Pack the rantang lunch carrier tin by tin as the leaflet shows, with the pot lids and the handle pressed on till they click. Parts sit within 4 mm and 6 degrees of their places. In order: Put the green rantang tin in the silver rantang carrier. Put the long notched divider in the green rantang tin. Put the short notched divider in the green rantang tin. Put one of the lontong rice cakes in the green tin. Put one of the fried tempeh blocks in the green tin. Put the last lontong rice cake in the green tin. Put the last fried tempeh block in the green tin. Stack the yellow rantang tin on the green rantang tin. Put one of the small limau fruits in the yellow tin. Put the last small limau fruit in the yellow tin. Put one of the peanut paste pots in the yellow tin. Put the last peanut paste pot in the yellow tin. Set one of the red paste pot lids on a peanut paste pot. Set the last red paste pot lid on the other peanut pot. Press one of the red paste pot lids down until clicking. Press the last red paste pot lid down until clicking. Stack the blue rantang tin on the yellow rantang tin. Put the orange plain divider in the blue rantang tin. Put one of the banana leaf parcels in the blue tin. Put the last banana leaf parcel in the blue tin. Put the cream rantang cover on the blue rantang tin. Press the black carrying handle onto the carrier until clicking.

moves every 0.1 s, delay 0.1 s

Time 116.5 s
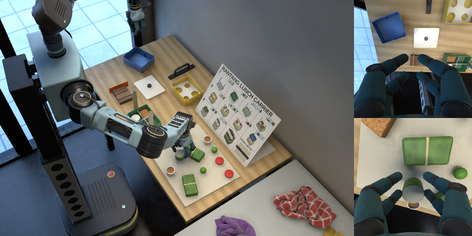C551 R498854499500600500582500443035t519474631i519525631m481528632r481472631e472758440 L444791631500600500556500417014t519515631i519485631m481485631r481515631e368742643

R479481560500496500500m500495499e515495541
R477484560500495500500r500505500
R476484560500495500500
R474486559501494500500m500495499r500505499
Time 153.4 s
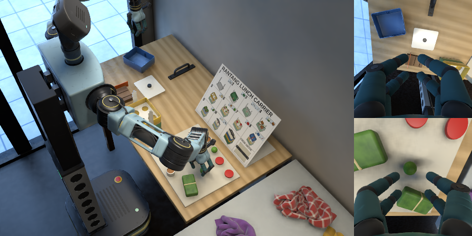C551 R520860473508599491567488427044t519470631i519530631m481530631r481470631e492757424 L445792629500600500567500426014t519515631i519485631m481485631r481515631e368742630

hold
R499499500
R499499501
hold
R499499501
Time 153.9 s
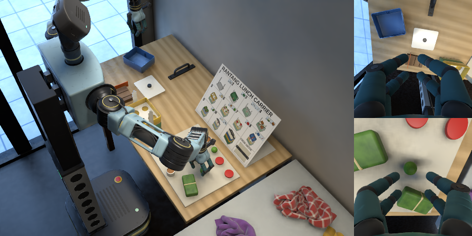C551 R520860474508599491567488427044t519470631i519530631m481530631r481470631e492757424 L445792629500600500567500426014t519515631i519485631m481485631r481515631e368742630

hold
hold
R499507500
R498515500
R498521500
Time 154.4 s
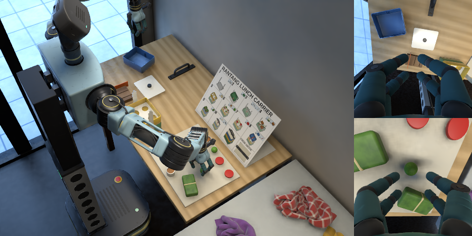C551 R520862474508599491567488427044t519470631i519530631m481530631r481470631e492758426 L445792629500600500567500426014t519515631i519485631m481485631r481515631e368742630

R498521499
R499518499
R499514499
R499509500
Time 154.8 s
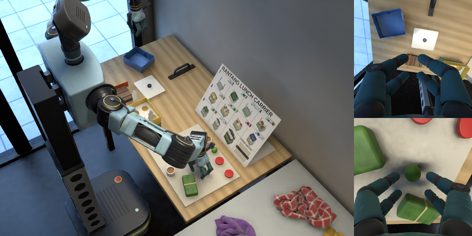C551 R520869474508599491567488427044t519470631i519530631m481530631r481470631e494760429 L445792629500600500567500426014t519515631i519485631m481485631r481515631e368742630

hold
hold
hold
Rt500505500i500495500m500495500r500505500
hold
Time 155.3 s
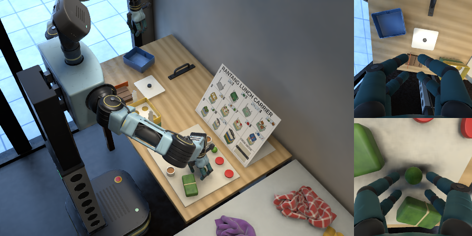C551 R520870474508599491567488427043t519471631i519530631m481529631r481471631e494761429 L445792629500600500567500426014t519515631i519485631m481485631r481515631e368742630

Rt500505500i500495500m500495500r500505500
Rt500505500i500495500m500495500r500505500
Rt500502499i500497499m500496499r500504499
Rt500505499i500491498m500491498r500509498
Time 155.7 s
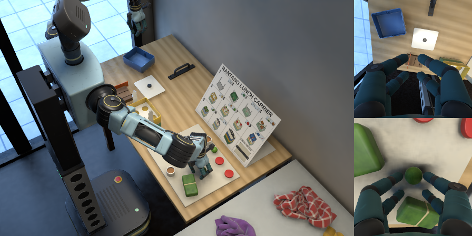C551 R520870474508599491567488427031t519477631i519524631m481523631r481477631e494761429 L445792629500600500567500426014t519515631i519485631m481485631r481515631e368742630

Rt500501500i500497499m500497499r500503499
Rt500504500i500493499m500494499r500506499
Rt500507498i500490497m500491497r500508497
Rt500508498i500489497m500490497r500510497
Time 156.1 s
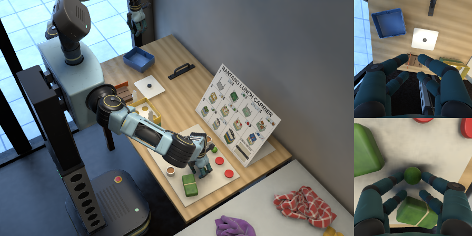C551 R520870474508599491567488427026t519478631i519521630m481517630r481483630e494761429 L445792629500600500567500426014t519515631i519485631m481485631r481515631e368742630

R499497499t500509498i500488497
R499487500500499500500t500506499i500491498m500498500r500502500
R497475503500497500500t500504499i500494498m500503501r500497501
R491464514500490500500t500503499i500495499m500505502r500495502
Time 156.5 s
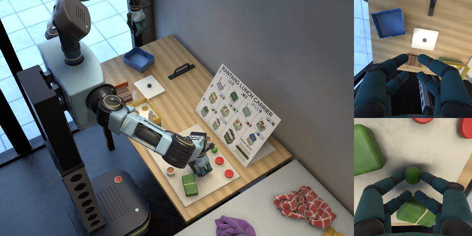C551 R520867474508599491568488427025t519480631i519521631m481511628r481489628e493759427 L445792629500600500567500426014t519515631i519485631m481485631r481515631e368742630

R484459526500481500500t500502499i500496499m500506502r500494502
R476460539500471500500t500501500i500497500m500505502r500495502
R471465546499465500500i500498499m500504501r500496501e509491513
R468470551500461500500t500501500m500503501r500497501e513493522
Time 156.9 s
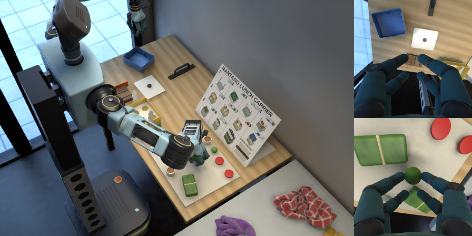C551 R513854485511599494585488449027t519479631i519521631m481517630r481483630e493756427 L445792629500600500567500426014t519515631i519485631m481485631r481515631e368742630

R467474553500460500500e516493530
R467477553500459501500i500498500m500502501r500498501
R467478552500460501500
R467479552500460501500t500501500
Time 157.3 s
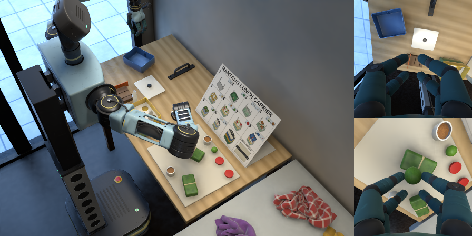C551 R502845504512599499599488495027t519479631i519522631m481519631r481481631e499754437 L445792629500600500567500426014t519515631i519485631m481485631r481515631e368742630

R467479552500460500500i500498500
R466479553501460500500m500501500r500499500 L499499499
R466479552501460500500
R466480552501460501500e506489550
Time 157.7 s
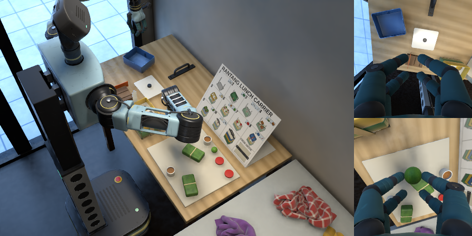C551 R491838522512599505590488541028t519478631i519522631m481520631r481480631e503752452 L445792629500600500567500426014t519515631i519485631m481485631r481515631e368742630

R465481551500460501500e503489552
R463484550500460501500
R460487548501460500500
R457492546501460500500
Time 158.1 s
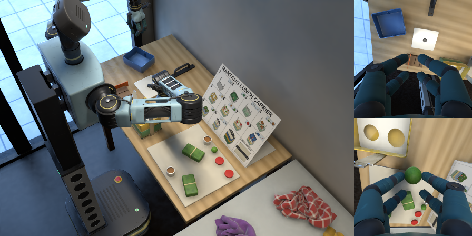C551 R479833540508599509562488578028t519478631i519522631m481520631r481480631e503749470 L445792629500600500567500426014t519515631i519485631m481485631r481515631e368742630

R455497544501460500500
R453506541501461501500
R455515538501463501500
R465527528501472501500
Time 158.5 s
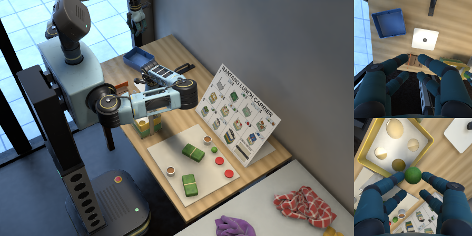C551 R463834555502599511520489597028t519478631i519522631m481520631r481480631e498751488 L444792629500600500567500426014t519515631i519485631m481485631r481515631e368742630

R478534517501482500500
R490528506
hold
hold
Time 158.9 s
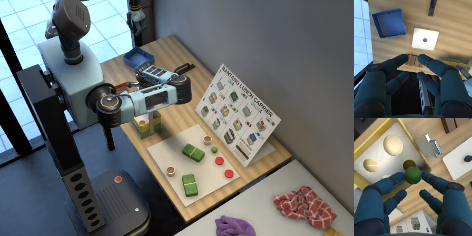C551 R457843560501599511504488599028t519478631i519522631m481520631r481480631e495757495 L444792629500600500567500426014t519515631i519485631m481485631r481515631e368742630

hold
hold
R500500499
hold
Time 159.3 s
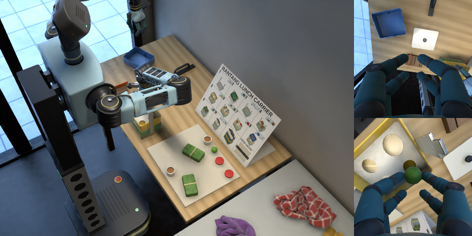C551 R457843560501599512504488599028t519478631i519522631m481520631r481480631e495757494 L444792629500600500567500426014t519515631i519485631m481485631r481515631e368742630

Rt500504499i500494498m500496499r500504499
Rt500507498i500488496m500491497r500509497
Rt500509497i500486495m500488496r500512496
hold
Rt500509497i500486496m500493498r500507498
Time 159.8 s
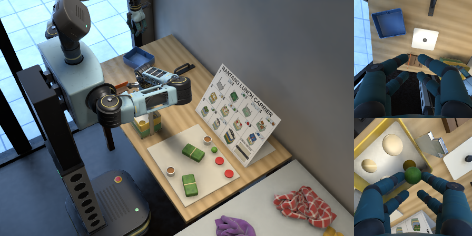C551 R457843560501599512504488599025t519480631i519520631m481511628r481489628e495757494 L444792629500600500567500426014t519515631i519485631m481485631r481515631e368742630

Rt500508498i500488497m500498500r500502500
Rt500506498i500490497m500502501r500498501
Rt500505499i500493498m500505502r500495502
Rt500504499i500494498m500506502r500494502
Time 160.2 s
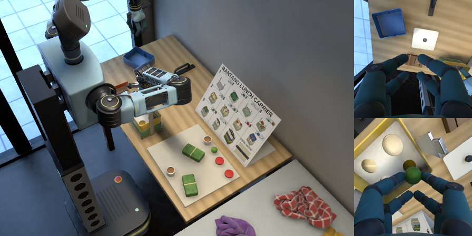C551 R457843560501599512504488599024t519480630i519520631m481509628r481491628e495757494 L444792629500600500567500426014t519515631i519485631m481485631r481515631e368742630

Rt500503500i500495499m500506502r500494502
Ri500496499m500505501r500495501
Rt500502500m500504501r500496501
R500500498i500497499
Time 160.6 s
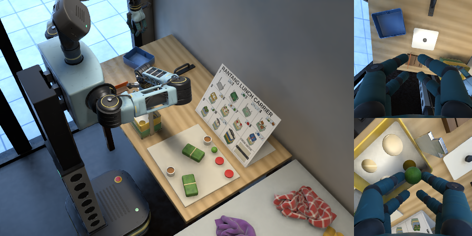C551 R457843560501599512504488599026t519479631i519521631m481515630r481485630e495757494 L444792629500600500567500426014t519515631i519485631m481485631r481515631e368742630

R500500497m500502501r500498501
hold
R500499498t500503499i500495499m500499500r500501500
Rm500499500r500501500
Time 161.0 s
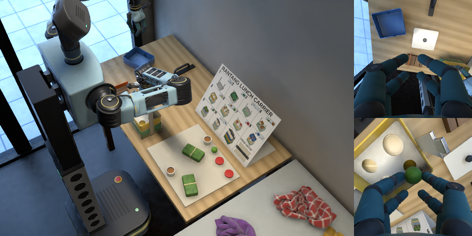C551 R457843559501599512504488599026t519479631i519521631m481517631r481483630e495757494 L444792629500600500567500426014t519515631i519485631m481485631r481515631e368742630

Ri500496499
R500501499t500502499m500501500r500499500
R499508498i500497499
R499516497500501500500
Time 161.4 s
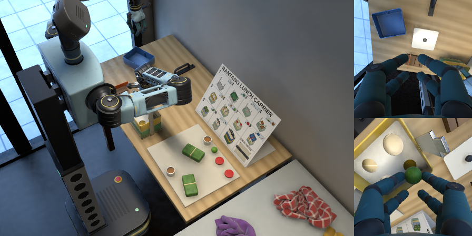C551 R458844559501599512504488599026t519479631i519521631m481517630r481484630e495757494 L444792629500600500567500426014t519515631i519485631m481485631r481515631e368742630

R499522497t500504499i500493498m500498499r500502499
R500524498t500507498i500488496m500492497r500508497
R500521498t500509497i500485495m500490496r500510496
R500516498t500510497m500491497r500509497
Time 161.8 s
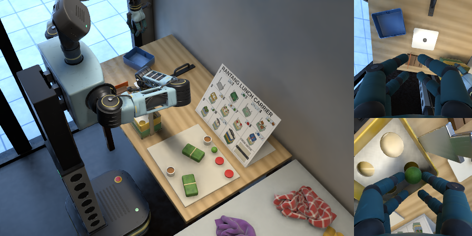C551 R457851559501599512505488599025t519480631i519521631m481514629r481486629e493762495 L444792629500600500567500426014t519515631i519485631m481485631r481515631e368742630

R499510498i500487496m500495499r500505499
Rt500508498m500496499r500502500
Ri500488497m500497499r500501500
Rt500506498i500490497m500498499r500499500
